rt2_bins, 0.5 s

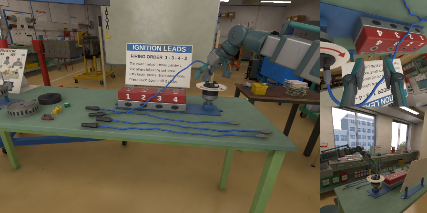R 489 -517 219, 47 -45 -76, 85 47 25, 31. Base. Camera 612 288 389, 7 -92 -38, -100 -9 3

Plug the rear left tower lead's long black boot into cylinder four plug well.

0 186 143 119 182 123 81 173 128 128 128
